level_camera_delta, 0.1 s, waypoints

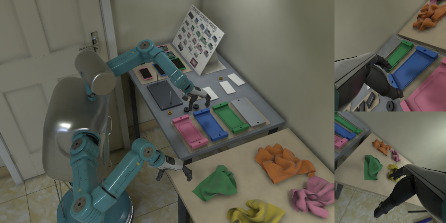R 0 1125 835, 0 100 0, 100 0 6, 96, tips 15 -12 123, 21 106 124, 4 106 125. L 136 1201 1332, -1 100 0, -94 0 -33, 73, tips 15 -3 125, 21 -90 125, 4 -91 125. Base. Camera 1318, -2 68 73, 100 2 0

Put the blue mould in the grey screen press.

R500500500 L555550470500493499501t500500500i500500501m500500500 B500501500
